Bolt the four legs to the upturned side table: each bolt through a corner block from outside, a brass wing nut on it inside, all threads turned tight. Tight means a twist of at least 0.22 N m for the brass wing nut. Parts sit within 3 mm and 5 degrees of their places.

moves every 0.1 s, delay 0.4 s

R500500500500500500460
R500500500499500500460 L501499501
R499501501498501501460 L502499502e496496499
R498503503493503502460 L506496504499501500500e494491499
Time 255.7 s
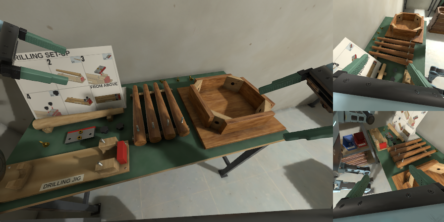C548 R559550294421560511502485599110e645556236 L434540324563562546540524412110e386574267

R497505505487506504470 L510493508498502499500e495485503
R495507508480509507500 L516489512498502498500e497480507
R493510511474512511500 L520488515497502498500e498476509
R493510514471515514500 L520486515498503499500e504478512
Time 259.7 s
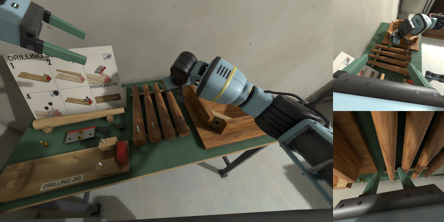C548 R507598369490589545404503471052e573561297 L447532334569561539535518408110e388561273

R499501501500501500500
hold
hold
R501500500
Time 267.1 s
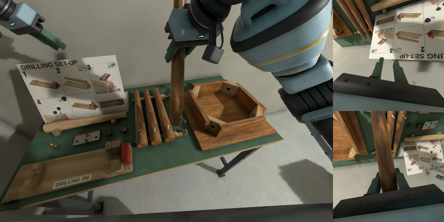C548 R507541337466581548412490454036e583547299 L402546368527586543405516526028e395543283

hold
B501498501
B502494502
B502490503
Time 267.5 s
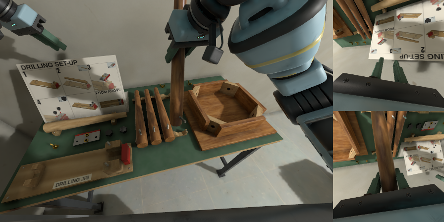C548 R507541337466581548412490454036e582547300 L402546368526587543405516526028e395543283

B503487504
R501499499 B505483506
B506480507
B506477508
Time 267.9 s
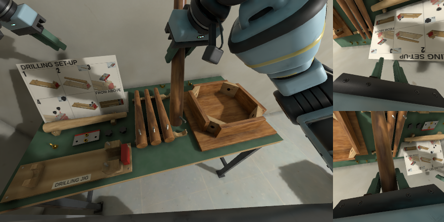C548 R507541337466581548412490454036e582547299 L402546368526587543405517526028e396543283

B507474508
B508471509
B509468511
B509467512
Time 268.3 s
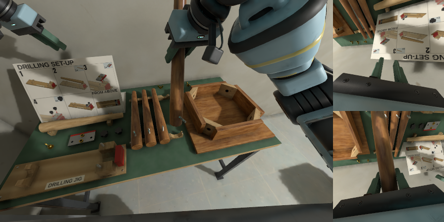C548 R507541337466581548412490454036e582547299 L402546368526587543405517526028e396543283

B510465512
B510464512
B510463512
B511462512
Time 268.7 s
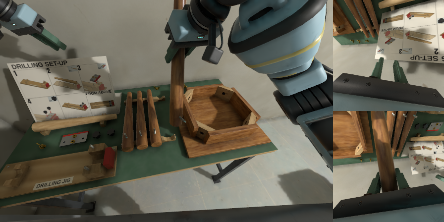C548 R507541337466581548412490454036e582547299 L401546368526587543405516526028e395543283

B511462513
B511462513
B510462513
B510464512
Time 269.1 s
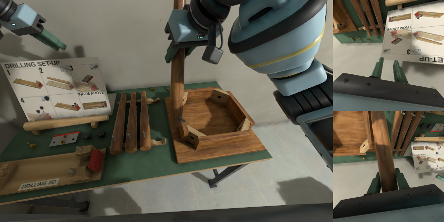C548 R507541337466581548412490454036e582547300 L402546368526586543405516526028e395543283

B510465512
B509466511
B509468511
B508471510
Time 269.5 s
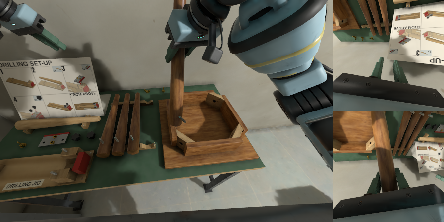C548 R507541337466581548412490454036e582547300 L401546368526587543405516526028e395543283

B507473509
B507476508
B506479507
B505482506
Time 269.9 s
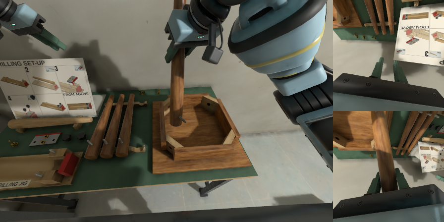C548 R507541337466581548412490454036e582547299 L401546368526587543405516526028e395543283

B504486504
L499500499 B503490503
B502493502
hold
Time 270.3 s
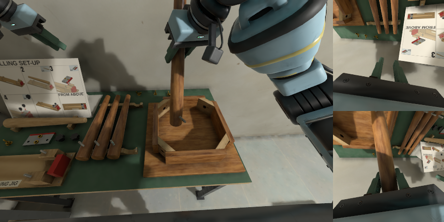C548 R507541337466581548412490454036e582547299 L401546368526587543405516526028e395543283

hold
hold
hold
hold
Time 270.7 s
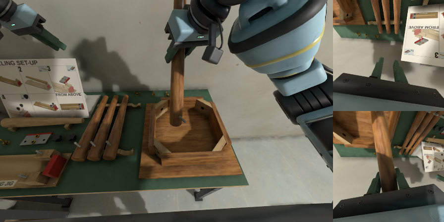C548 R507541337466581548412490454036e582547299 L401546368526587543405516526028e395543283

L498501498501501501500
L494502495501503503500
L485506488503506507500
L475510481505510511500
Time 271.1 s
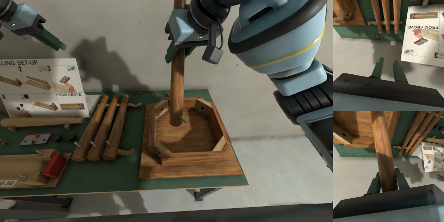C548 R507541337466581548412490454036e582547299 L401546368526587543405516526028e395543283

L464516471505516516500
L457521463505521520500
L453525460503523522500e458515456
L453527459499523522500e461507454
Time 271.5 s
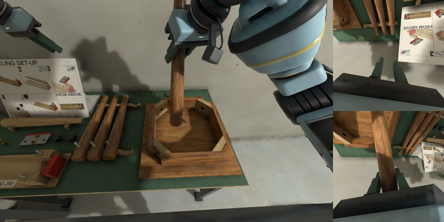C548 R507541337466581548412490454036e582547299 L395548363521587544406505535028e389548279

L453531460496523523500e468505456
L454535463494524523500
L454539466492524523500
L455541469491523522500
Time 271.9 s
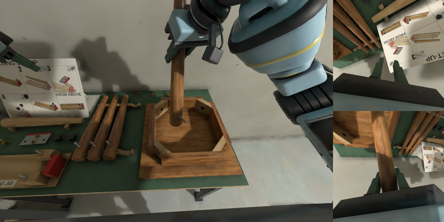C548 R507541337466581548412490454036e582547300 L375559346507590543426476563028e373555261

L455542473491523522500
L456544476490523522500
L456547479490523522500
L456547481490523521500
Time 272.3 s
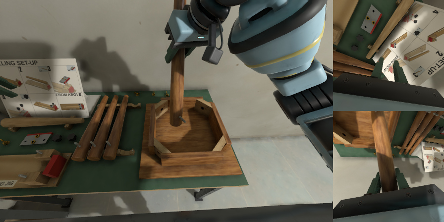C548 R507541337466581548412490454036e582547300 L356576331489594533464465587028e363557243

L456547480490524521500
L457546480490524521500
L461540481491521519500
L467532484493518515500
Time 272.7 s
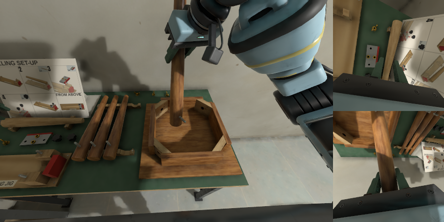C548 R507541337466581548412490454036e582547299 L336596322469591527507474596028e359557231

L478520488495513510500
L488511493497507506500
L494505497499503503500
L497503498499501502500
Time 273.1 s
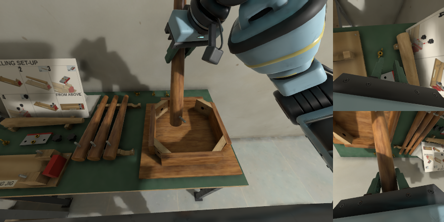C548 R507541337466581548412490454036e582547299 L320614314454584528543494590028e357555223

hold
L500501499
L500501500500501500500
hold
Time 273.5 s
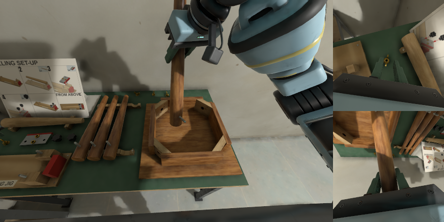C548 R507541337466581548412490454036e582547299 L316617312450582528550500587028e357555222

hold
L502502498
L504505497
L504511497
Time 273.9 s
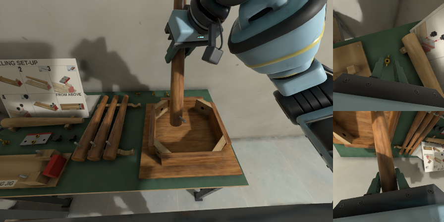C548 R507541337466581548412490454036e582547300 L316618312450582529551500586028e357555222

L502515499
L499517501
L496515502
L496510502
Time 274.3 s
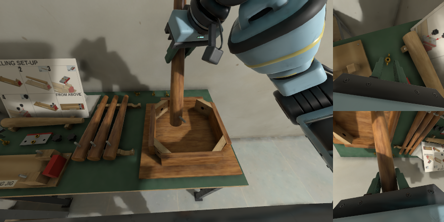C548 R507541337466581548412490454036e582547300 L317620311450582529550500586028e357555221

L498506501
hold
hold
L500500500500500500472
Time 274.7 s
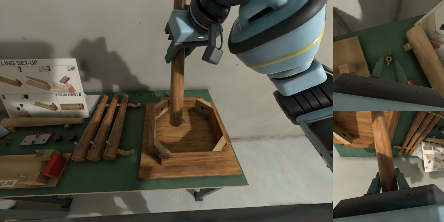C548 R507541337466581548412490454036e582547299 L316626311451582529550500586028e358559223

hold
hold
hold
hold
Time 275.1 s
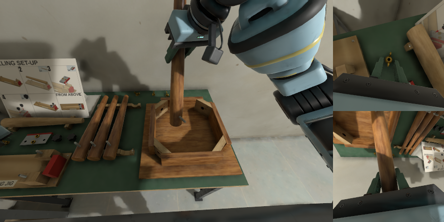C548 R507541337466581548412490454036e582547300 L316627311450582529550500586024e358559223

hold
L501494500
R500499500 L502488500
R500499503499500500500 L507479499502499496500
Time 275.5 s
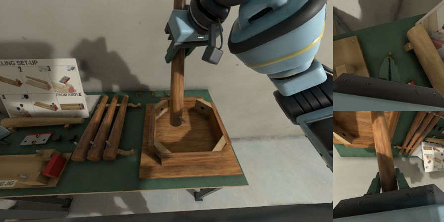C548 R507541337466581548412490454036e582547300 L316627311450582529550500586003e358559223

R499499507498501499500e501491500 L515474498503499492500
R498498514496502498500e498483501 L529472497505498484500
R498497521495504498500e492483502 L543473497507498477500
R497498525494505497500e484485503 L556478498507498470500
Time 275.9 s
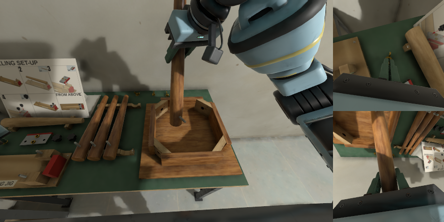C548 R507541338466581547412490454036e582547300 L317622311452583529550498587003e357556221

R497498528494507496500e479483503 L564483500507497466500
R499498529494509496500 L568487502505497463500
R501498528495510495500 L570488504502498462500
R504499526495511494500 L571489506500498463500
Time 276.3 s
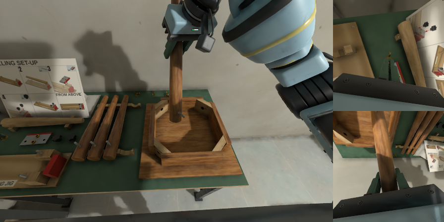C548 R506541346472586543409490459036e578540300 L335611310479591536543476587003e355544215

R506500525496512493500 L571490508497497464500
R508500523497513493500 L570491511494497465500
R509500522498515494500 L569491512492497467500
R511500520499516494500 L568492514491496469500
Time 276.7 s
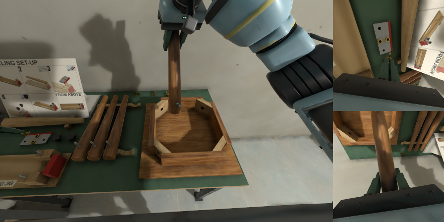C548 R506540358484591538404494474036e568532301 L365605311527588539519456588003e355541214

R513500519500516493500 L568492515489495471500e508533525
R515500518502516493500 L565492516486495475500e510529527
R516500516503516494500 L563492517485495478500
R518500515503516494500 L563493518484494481500
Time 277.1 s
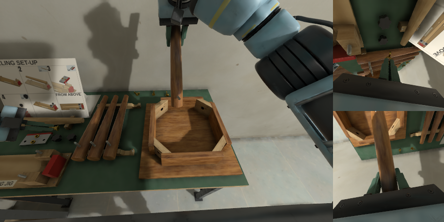C548 R510541368501593537400503495036e557526299 L395601316564570533493463593003e357554221

R519500514504516494500 L562493519483492484500
R520499513506516495500 L561493520483492487500
R521500512507516495500 L561493520482492490500e519512534
R523500511507515496500 L560493521482491493500
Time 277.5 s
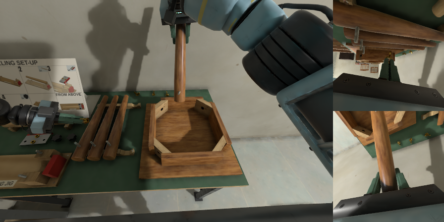C548 R517542376519591537403513520036e547521297 L423598323582551525477490597003e362567234

R523500509508514496500 L558494521483490496500
R525501508509514496500 L558496519483489499500
R527502507509513497500 L558496519484489502500
R528504506509511498500 L559497519486489504500e530489541
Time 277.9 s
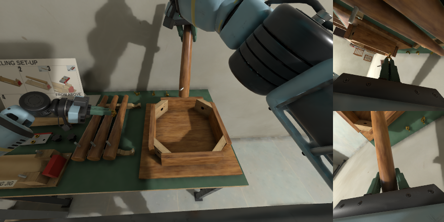C548 R526542382535585540412516544036e541520295 L450594332587544523465521591003e371573249

R530504504509510498500 L559499519488488506500
R531506502509509498500 L559501517491488508500
R532507500509507499500e542513505 L559504515495488510500
R532509497509505499500e546513502 L558508514500488511500
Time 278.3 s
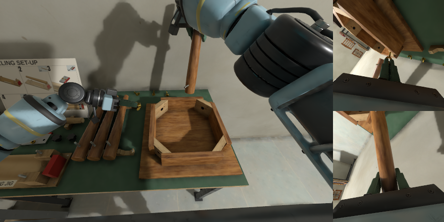C548 R538543385547577544423512562036e550524298 L476593341582551525451540578003e383572266

R533511495507503499500e546513499 L556512512505489512500
R532514492505500499500 L553517508511490512500
R530514490503498500500 L549520506516491511500
R525512489502497500500 L541519504518492509500
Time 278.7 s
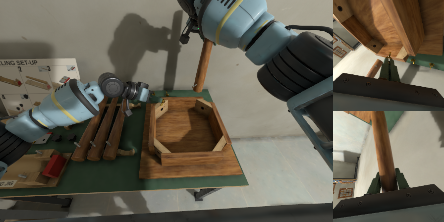C548 R552546386554568549430504572036e568530300 L502594348569564534433537565003e402566283

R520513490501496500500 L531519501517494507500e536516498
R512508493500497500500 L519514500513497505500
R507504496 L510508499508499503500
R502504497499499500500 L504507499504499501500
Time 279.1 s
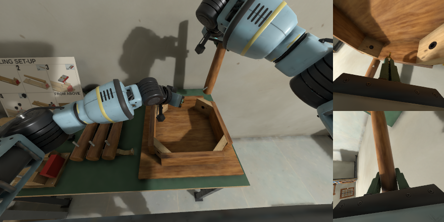C548 R565551381554565554429500570036e587535298 L524600350553564556421513560003e423568289

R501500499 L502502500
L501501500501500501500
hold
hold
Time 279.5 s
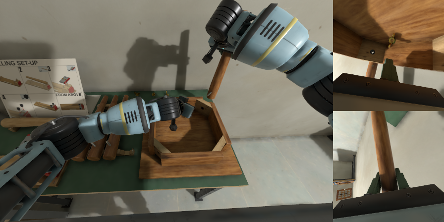C548 R569556380552565556427500568036e593538296 L530606350548558566419501558000e430574288

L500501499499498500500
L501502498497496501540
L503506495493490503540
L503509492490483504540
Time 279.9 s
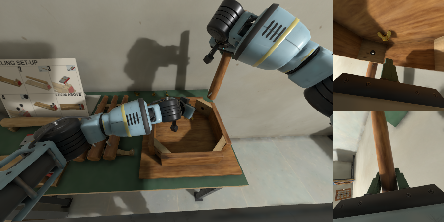C548 R569556380552565556427500568036e594538296 L530606350548557567419500558000e431574288

L504512489487478506536
L504512488486477506500
L503509490489482505500
L501506493494489503500
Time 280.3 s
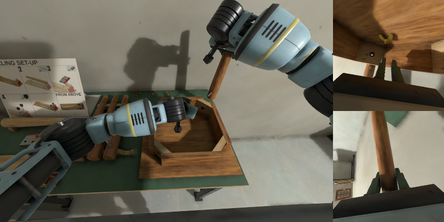C548 R569556380552565556427500568036e594538296 L531609349535565567411502545030e438575288

L500502497497495501500e509496500
L500501499498497500500
hold
hold
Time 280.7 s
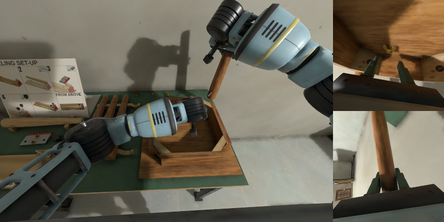C548 R569556380552565556427500568036e593538296 L532613345513578562402500520052e451575288

hold
hold
L500503500500498501500
L501508500500495501500
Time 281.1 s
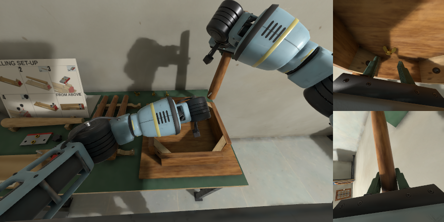C548 R569556380552565556427500568036e594538296 L532613344511579561402501518052e452574288

L502513500500493500500
L502515500500491499500
L502513500500492500500
L501509500501494500500
L500505500
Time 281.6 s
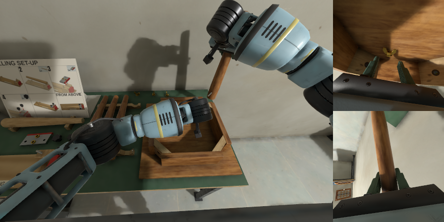C548 R569556380552565556427500568036e594538296 L533617345507579561401500511052e455575287

L499502500500499500500
hold
hold
hold
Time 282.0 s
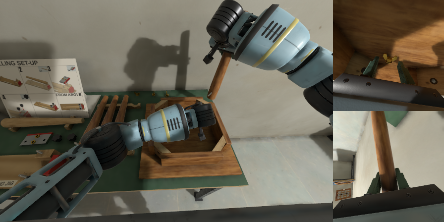C548 R569556380552565556427500568036e593538296 L533621345502579562400500502052e459577285

L500502500
L500505500
L500506500
L500505500
L500505500
L500505500
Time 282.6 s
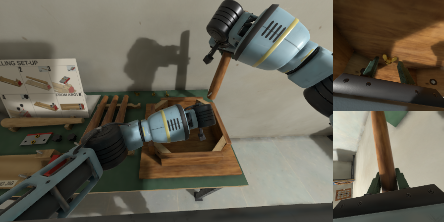C548 R569556380552565556427500568036e594538296 L533622345501579562400500502052e460577284

L500500500
hold
hold
hold
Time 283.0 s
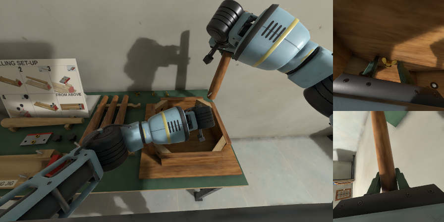C548 R569556380552565556427500568036e594538296 L533624345502579562400501502051e460578284

hold
hold
hold
L500499500500500500481
hold
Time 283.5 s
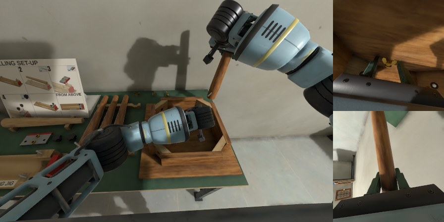C548 R569556380552565556427500568036e594538296 L533624345502579562400500502052e460578284

hold
hold
hold
L500500499500500500493
L500500499500500500504
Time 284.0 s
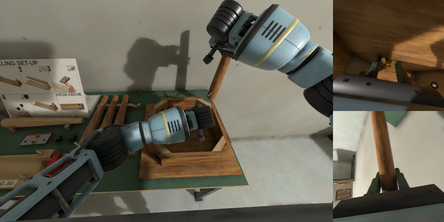C548 R569556380552565556427500568036e594538296 L533623345502579562400500502039e460578284

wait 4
L500494500
L500488500500501499500
L499483500501504496500
L498479499503508493500
L496478499504515486500
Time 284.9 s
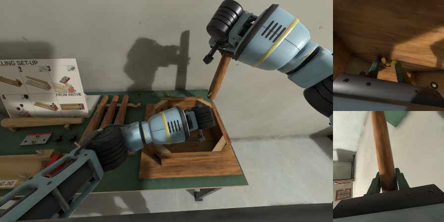C548 R569556380552565556427500568036e594538296 L533623345502579562400500502039e460578284

L495480498503520480500e443509502
L492483497500522477500e440509497
L492485495496522476500e446508493
L493487494489519476500e457503494
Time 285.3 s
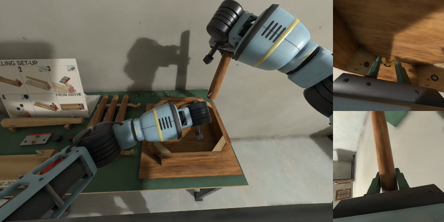C548 R569556380552565556427500568036e593538296 L533614344519575563402512515039e448578286

L494488494482514479500e473497498
L496489495476508484500e489493501
L499490494471503488500e503493504
L503492492466500492500e514493506
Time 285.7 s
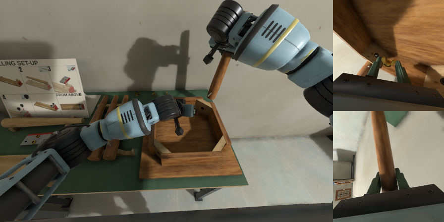C548 R569556380552565556427500568036e594538296 L529607342561565546421545541039e426581284

L506495491463497496500e521492507
L508497491464493499500e524491507
L509499491464491501500e525491506
L511501490464489503500
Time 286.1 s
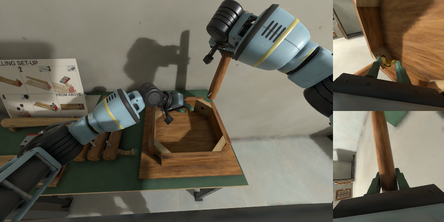C548 R569556380552565556427500568036e594538296 L528603340575564514434573519039e426578286

L512504490465487504500
L512507490466485505500
L512511491467483506500
L511517491469481507500
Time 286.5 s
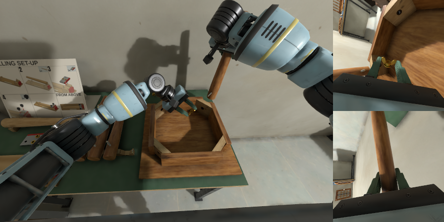C548 R569556380552565556427500568036e594538296 L532603336575565487434569470039e437575289

L509522491470481507500
L506524492474482507500
L504523493478484506500
L502517496486488505500
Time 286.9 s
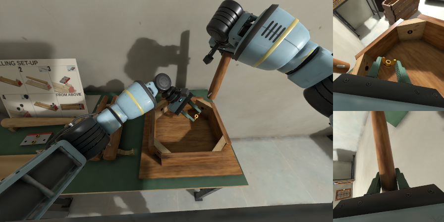C548 R569556380552565556427500568036e593538296 L537608332574561473443537427039e446575288

L501510498493493503500
L500504499497497501500e498499501
L499503499498499501500
L499501500499499500500
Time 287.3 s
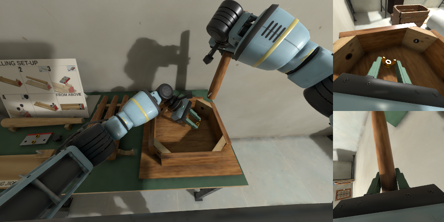C548 R569556380552565556427500568036e594538296 L540617329575559471461504408039e449579286

hold
L500500500500500500500
hold
hold
